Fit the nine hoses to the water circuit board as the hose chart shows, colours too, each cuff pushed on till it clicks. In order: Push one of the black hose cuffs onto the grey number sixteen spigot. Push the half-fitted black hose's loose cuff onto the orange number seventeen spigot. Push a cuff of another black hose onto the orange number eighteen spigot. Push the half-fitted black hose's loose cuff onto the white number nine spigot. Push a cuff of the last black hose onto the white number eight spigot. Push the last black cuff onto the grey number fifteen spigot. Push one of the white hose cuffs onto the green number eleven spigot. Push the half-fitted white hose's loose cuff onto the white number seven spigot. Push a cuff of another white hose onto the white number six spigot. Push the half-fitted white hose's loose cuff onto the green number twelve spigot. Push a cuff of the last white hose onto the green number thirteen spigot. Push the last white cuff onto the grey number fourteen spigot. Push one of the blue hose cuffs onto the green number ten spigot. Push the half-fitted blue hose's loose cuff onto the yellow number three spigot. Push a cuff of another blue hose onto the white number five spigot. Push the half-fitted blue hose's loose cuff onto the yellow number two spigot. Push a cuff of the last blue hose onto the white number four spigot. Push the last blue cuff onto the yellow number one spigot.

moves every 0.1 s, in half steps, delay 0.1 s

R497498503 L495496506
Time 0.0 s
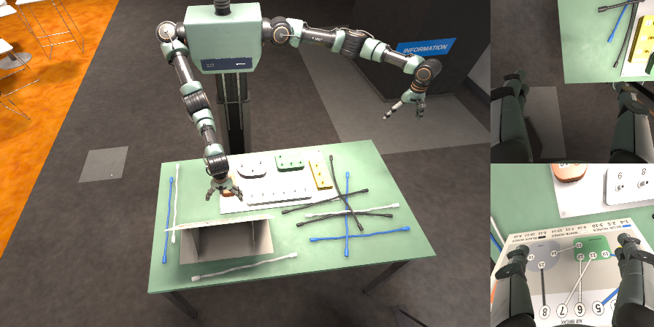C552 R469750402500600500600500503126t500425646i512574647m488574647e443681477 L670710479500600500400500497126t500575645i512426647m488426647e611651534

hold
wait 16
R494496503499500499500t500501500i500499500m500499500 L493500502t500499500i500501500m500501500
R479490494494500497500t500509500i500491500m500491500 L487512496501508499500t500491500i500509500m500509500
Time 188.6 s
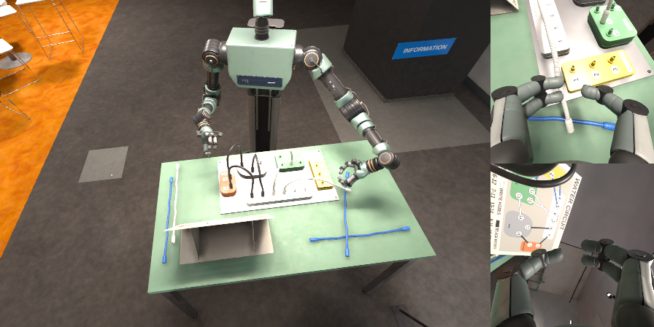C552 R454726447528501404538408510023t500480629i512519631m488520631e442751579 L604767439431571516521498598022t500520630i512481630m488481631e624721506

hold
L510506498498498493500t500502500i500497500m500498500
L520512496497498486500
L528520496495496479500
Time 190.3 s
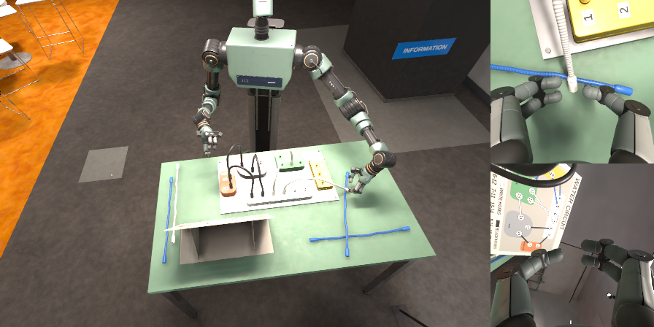C552 R454726447528501404538408510023t500480629i512519631m488520631e442751579 L621783436463593505514500599026t500522630i512478631m488479631e625722510

L492534503508480480500
L493534502509478478500
L496530502506484484500
L496526502502492491500
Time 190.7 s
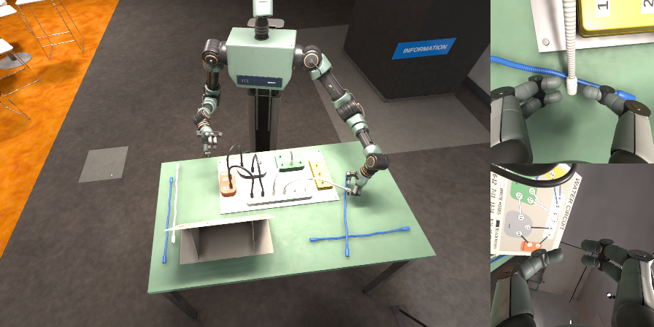C552 R454726447528501404538408510023t500480629i512519631m488520631e442751579 L620789436474596506501494600026t500522630i512478631m488479631e621726510

L497518503
L499514504
hold
hold
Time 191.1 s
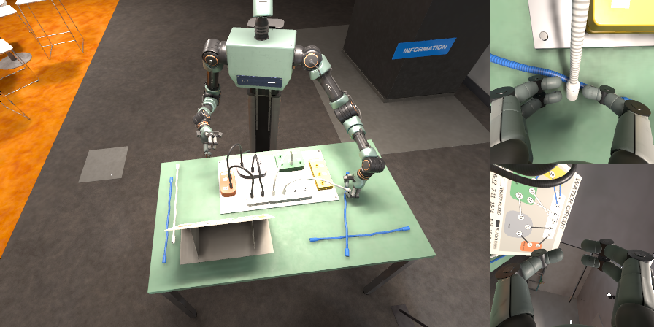C552 R454726447528501404538408510023t500480629i512519631m488520631e442751579 L620794436478597506497493600026t500522630i512478631m488479631e619728510

hold
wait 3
L500496500
hold
hold
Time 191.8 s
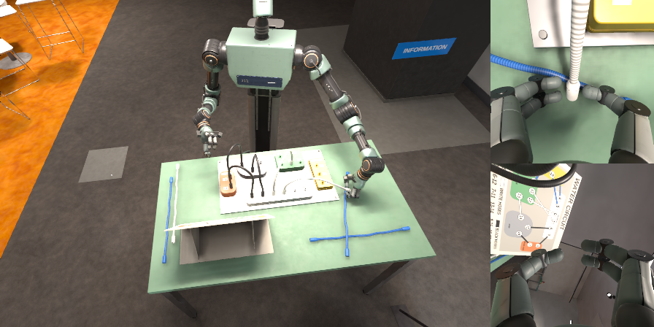C552 R454726447528501404538408510023t500480629i512519631m488520631e442751579 L620794436478597506497493600026t500522630i512478631m488479631e619728510

hold
Lt500494500i500505500m500505500
hold
Li500505500m500505500
Lt500497500i500505500m500505500
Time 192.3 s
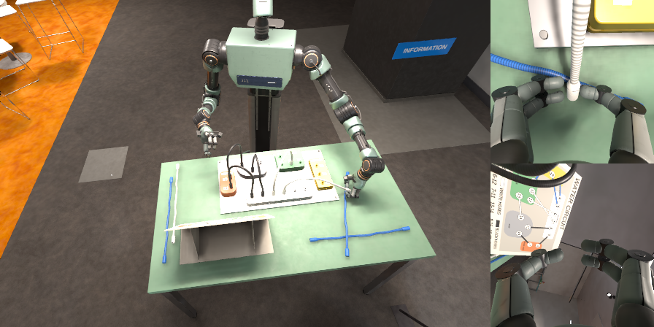C552 R454726447528501404538408510023t500480629i512519631m488520631e442751579 L620794436478597506497493600018t500518630i512482631m488483631e619728510

Lt500498500i500505500m500505500
Lt500497500i500505500m500505500
Lt500502500i500499500m500506500
Lt500496496i500504497m500504497
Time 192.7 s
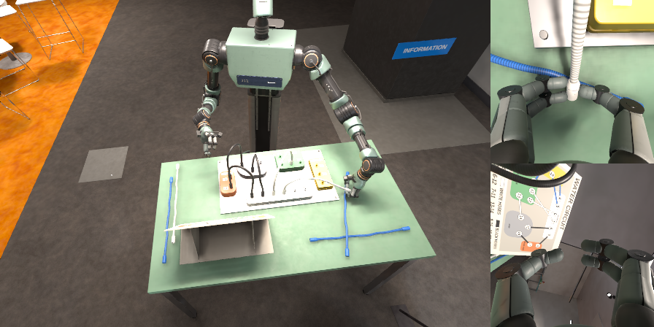C552 R454726447528501404538408510023t500480629i512519631m488520631e442751579 L620794436478597506497493600013t500516631i512486631m488487631e619728510

Lt500489492i500508495m500508494
Lt500484489i500512493m500510492
L499494501t500486491m500511493
L499486501t500485492i500512495m500513494
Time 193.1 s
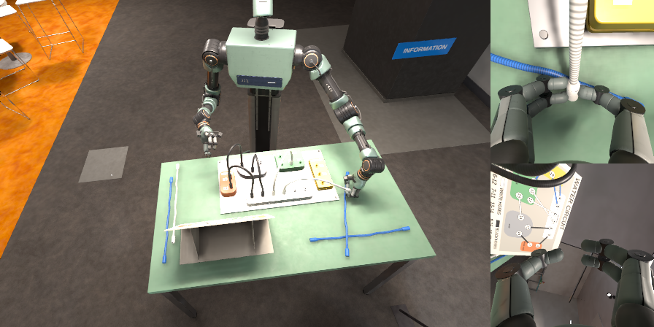C552 R454726447528501404538408510023t500480629i512519631m488520631e442751579 L620794436478597506497493600011t500515628i512487629m488487630e619728510

L500472503m500513493
L503456503
L504450501
L503454500
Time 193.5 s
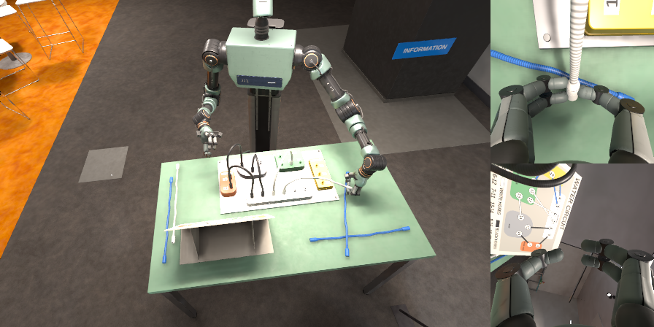C552 R454726447528501404538408510023t500480629i512519631m488520631e442751579 L621788436478597506497493600010t500515629i512487630m488487631e621727511

L500468500
hold
hold
L500498503
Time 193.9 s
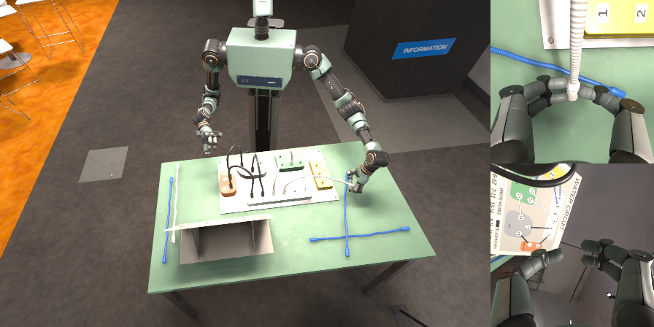C552 R454726447528501404538408510023t500480629i512519631m488520631e442751579 L621783435478597506497493600010t500515629i512487630m488487631e623724511

hold
L499494501499496499500
L494490500497488494500
L490486499494482489500
L487484502491476486500
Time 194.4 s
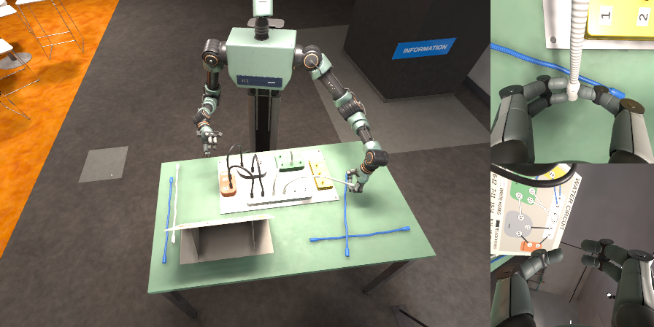C552 R454726447528501404538408510023t500480629i512519631m488520631e442751579 L621782435480598504492494600010t500515629i512487630m488487631e624724512

L486480503489472485500
L485478505489468485500
L483476509488466486500
L483476512485464486500
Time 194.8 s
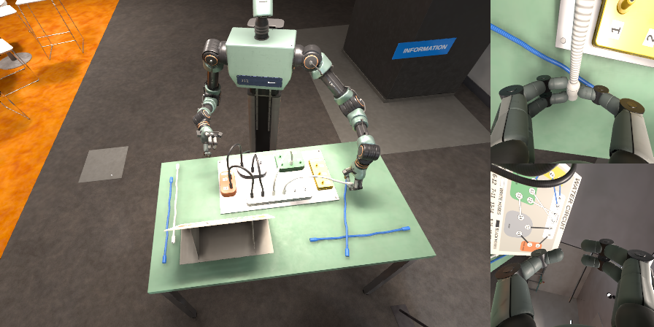C552 R454726447528501404538408510023t500480629i512519631m488520631e442751579 L618779435491599494472503596010t500515629i512487630m488487631e627724517

L484476515485464486500
L484476518487464488500
L484474520485464489500
L485476522483466489500
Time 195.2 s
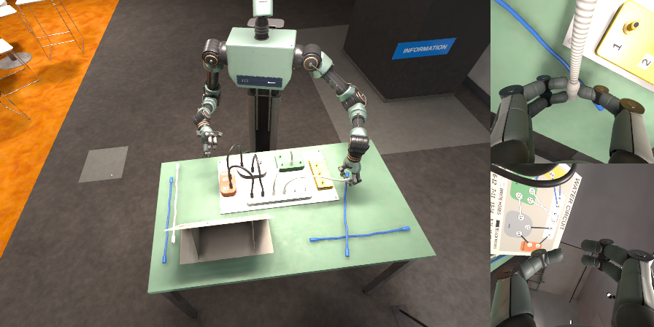C552 R454726447528501404538408510023t500480629i512519631m488520631e442751579 L615774438503599483450516585010t500515629i512487630m488487631e631723524

L487474523481466491500
L488474525481466491500
L488474525480466492500
L488472525479466494500
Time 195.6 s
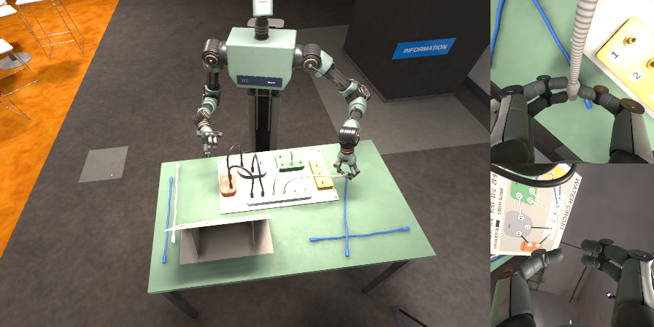C552 R454726447528501404538408510023t500480629i512519631m488520631e442751579 L613769442515595472433530567010t500515629i512487630m488487631e636719530

L491472524479468494500
L492474523480472495500
L494478519481478496500
L493482513486484498500
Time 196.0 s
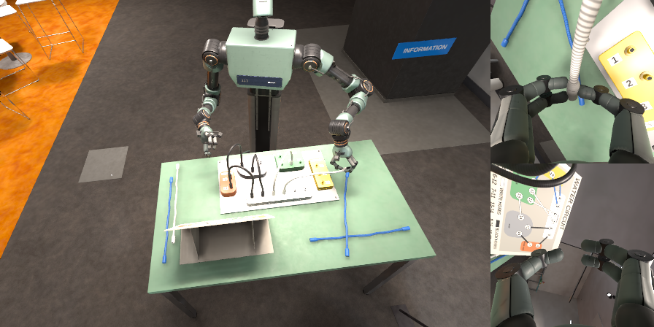C552 R454726447528501404538408510023t500480629i512519631m488520631e442751579 L612764446525589463422542546010t500515629i512487630m488487631e640714534

L495488509490490499500
L497494506
hold
Li500512493m500514491
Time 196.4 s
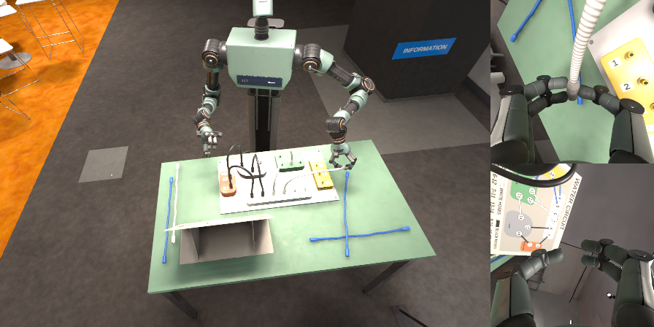C552 R454726447528501404538408510023t500480629i512519631m488520631e442751579 L611762447528587459419545539010t500515629i512487630m488487631e641712536

hold
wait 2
B500494503
B500484509
B501470516
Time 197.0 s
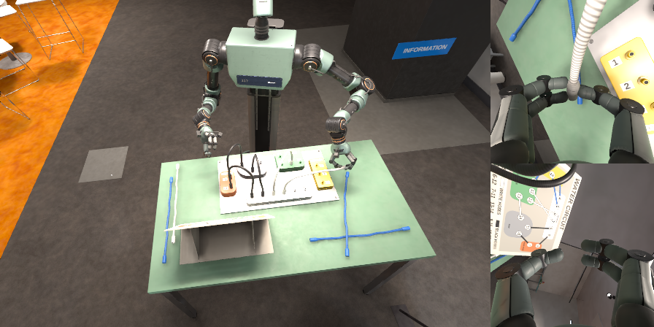C552 R454726447529501404539408510023t500480629i512519631m488520631e441751579 L611763448528587459419544538010t500515629i512487630m488487631e641712536

B502459522
B502449527
B502441531
B503435535
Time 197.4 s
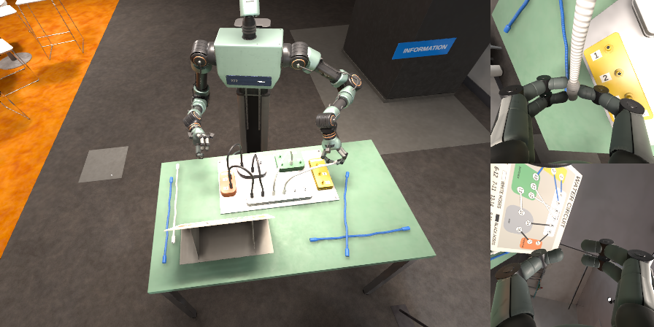C552 R444726446535501406538408513023t500480629i512519631m488520631e425750576 L601762457531587461417545533010t500515629i512487630m488487631e627713545

B504432537
B504432537
B503432537
B503436535
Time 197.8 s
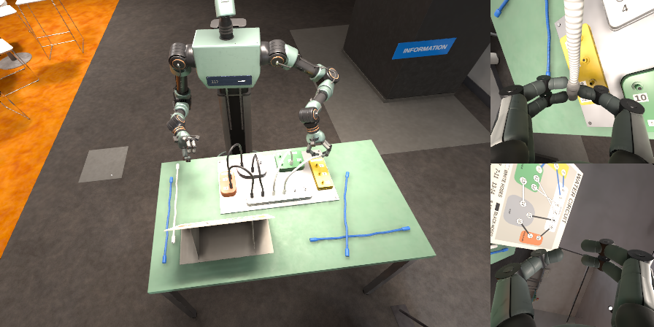C552 R430726442545501410536408517023t500480629i512519631m488520631e399751570 L585762469535587465414545524010t500515629i512487630m488487631e602712560

B503440533
B503448528
B501459522
B501470516
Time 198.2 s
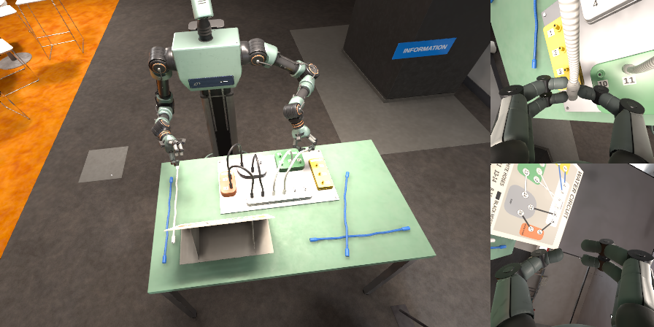C552 R418726437552501415534408520023t500480629i512519631m488520631e375751562 L570762478538587468412545517010t500515629i512487630m488487631e579712570

B500483510
hold
hold
hold
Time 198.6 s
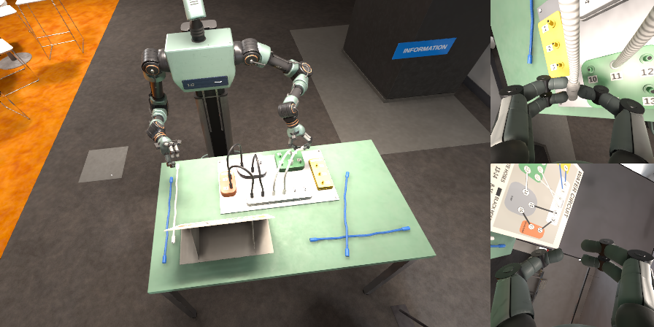C552 R415726436554501416534408521023t500480629i512519631m488520631e367751558 L566762480539587469412545514010t500515629i512487630m488487631e570712574

hold
hold
hold
hold
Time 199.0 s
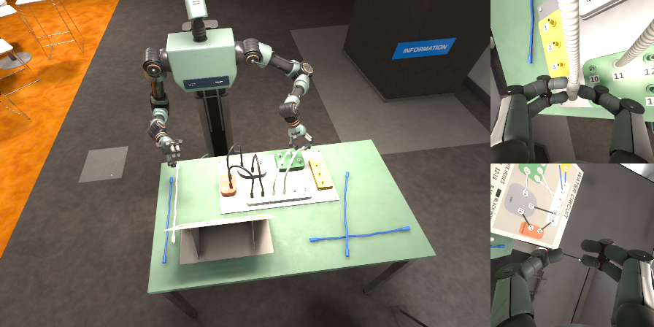C552 R416726436554501416534408521023t500480629i512519631m488520631e367751558 L567763480539587469412545514010t500515629i512487630m488487631e570712574

hold
hold
L492498506493494499500
L482500511487488499500t500486492i500511494m500514490
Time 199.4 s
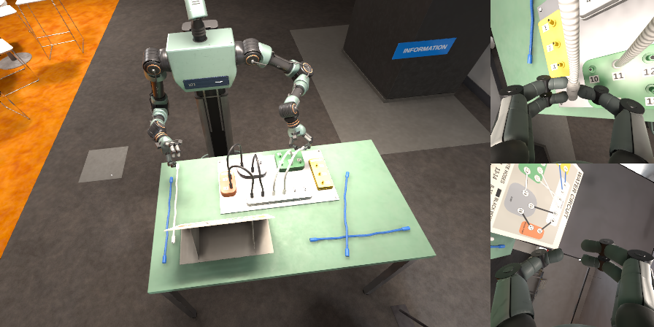C552 R416726436554501416534408521023t500480629i512519631m488520631e367751558 L567763480539587469412545514010t500515629i512487630m488487631e570712574

L476500514482482499500
L478498512477480498500
L478498512472478498500
L478500512470476500500
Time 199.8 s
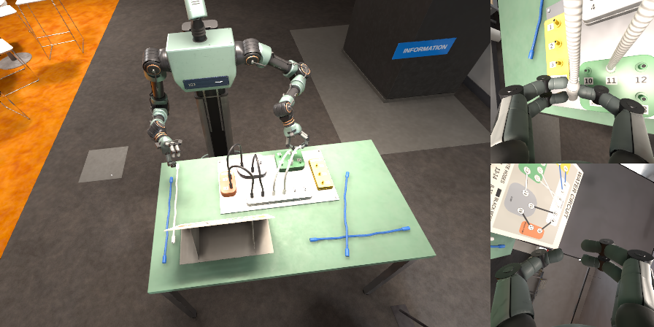C552 R416726436554501416534408521023t500480629i512519631m488520631e367751558 L563763482544581462411546497010t500515629i512487630m488488631e568715577

L475502509468476503500
L470502505468478506500
L466504504466480507500
L462506500466480510500
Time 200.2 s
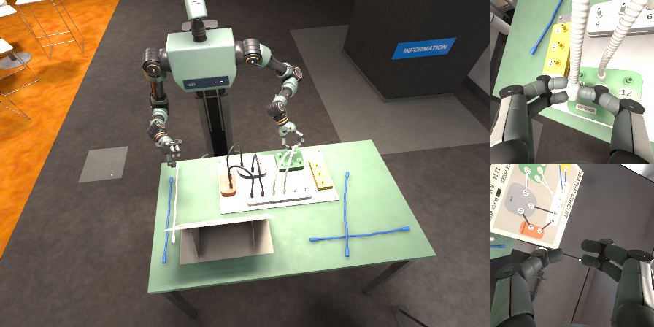C552 R416726436554501416534408521023t500480629i512519631m488520631e367751558 L558763483549573452413540472010t500515629i512487630m488487631e559724584

L459508497467482513500
L457508493467484513500
L457508490465484514500
L458508483464484513500
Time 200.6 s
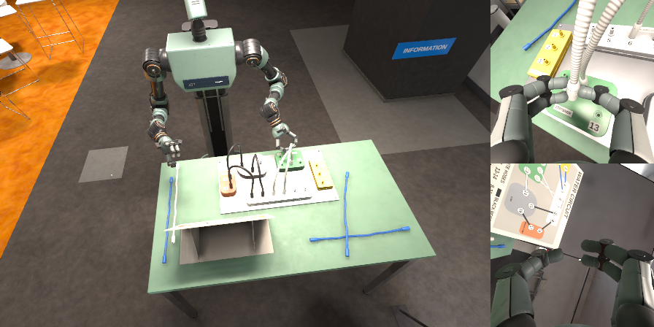C552 R416726436554501416534408521023t500480629i512519631m488520631e367751558 L550765482549565442415523453010t500515629i512487630m488487631e540736592

L462508479465486508500
L468510473465486506500
L476512470466490499500
L485514469470494494500
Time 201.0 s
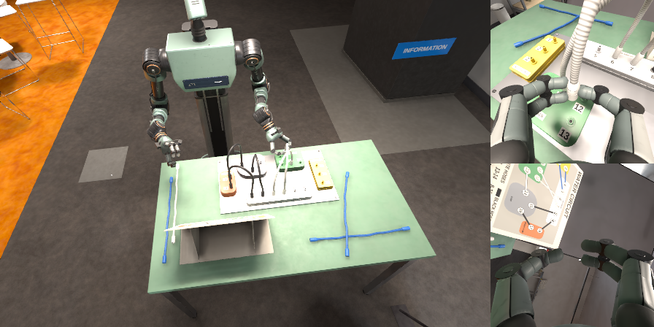C552 R416726436554501416534408521023t500480629i512519631m488520631e367751558 L543767477552553433419505441010t500515629i512487630m488488631e514745595

L492514473476500491500
L496512480483502492500
L497508492491502495500
L499502499
